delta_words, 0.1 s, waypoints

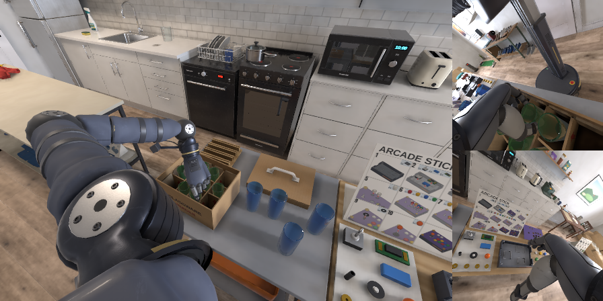R 452 203 -26, 0 100 0, 81 0 58, 96, tips 15 -12 123, 21 106 124, 4 106 125, -13 107 122, -28 104 102. L -109 561 403, 0 100 0, -39 0 92, 23, tips 16 -20 124, 15 -72 125, 7 -45 63, -10 -43 56, -22 -42 51. Base. Head 54 42. Camera 1474, 0 67 74, 100 0 0

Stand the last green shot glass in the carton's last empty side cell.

R right 1 L down 1 cw 1 open 4t500503500i500497500m500501501r500500500l501501501 B500500500 E495500
